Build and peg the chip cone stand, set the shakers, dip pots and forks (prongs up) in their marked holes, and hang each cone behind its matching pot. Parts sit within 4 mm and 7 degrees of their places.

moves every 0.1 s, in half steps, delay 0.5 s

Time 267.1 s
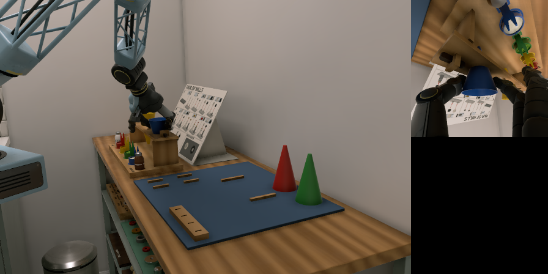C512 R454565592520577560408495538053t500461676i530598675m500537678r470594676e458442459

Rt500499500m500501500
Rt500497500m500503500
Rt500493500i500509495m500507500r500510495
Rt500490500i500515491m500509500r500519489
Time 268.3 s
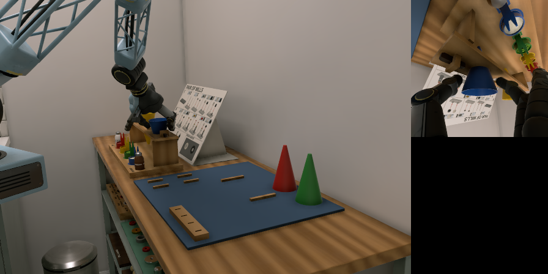C512 R454565592520577560408495538075t500450676i530618663m500548678r470620661e458442459

R517474456487490506500r500501499e502506445
R525488460487488506500r500501499
R530494461484488505500r500502498
R533494458484488505500
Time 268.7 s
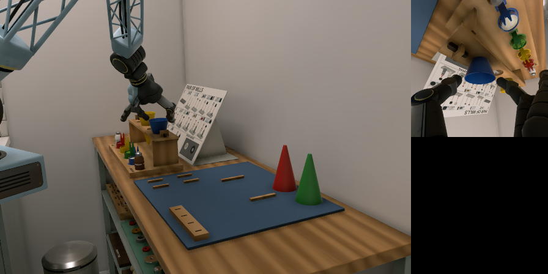C512 R454554589518579559407495536077t500449676i530625657m500549678r470624658e450434453

R541494455481486505500
R555494447472480507500e552568459
R567494440465474507500e551568475
R572496436461470505500e542554498
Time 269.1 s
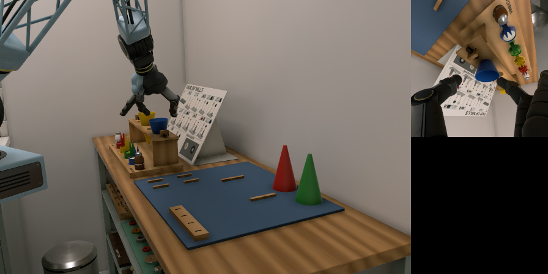C512 R459550580512585552404496529077t500449676i530624657m500549678r470623658e453438441

R573496437457470503500e530534522
R574498442454468500500e522518544
R575500443453468496500e515508557
R575500446453468492500e510500564
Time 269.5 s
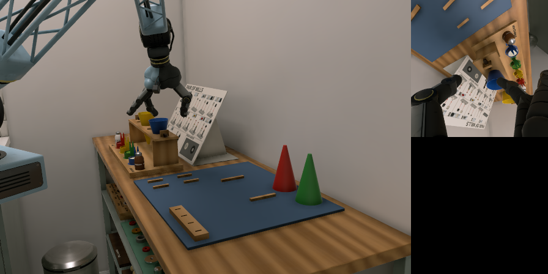C512 R470549568502593536401496515077t500449676i530624657m500549678r470623659e463451432

R575500446453468489500e505496567
R574502449454468488500e501494566
R574504449455466485500e498494562
R574506449455466479500e498492555
